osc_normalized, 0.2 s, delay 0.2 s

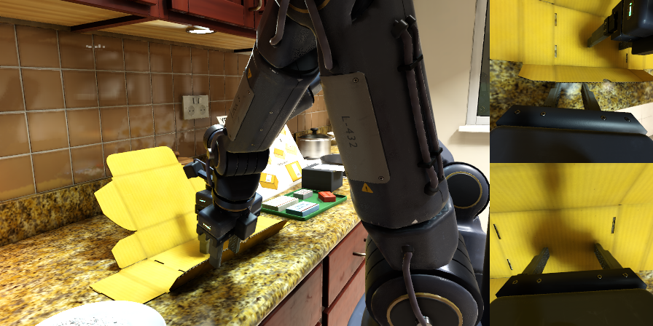R 492 -3 15, 6 0 -100, -6 -100 0, 90. L 389 117 55, 35 -27 -89, -16 -96 23, 39. Base. Camera 6 635 341, 54 -82 -19, -84 -54 -2

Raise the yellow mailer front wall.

[0.004, 0.001, 0.004, 0.000, 0.000, 0.000, -0.63, 0.136, -0.001, -0.064, -0.065, 0.024, -0.005, 0.28, 0.000, 0.000, 0.000]
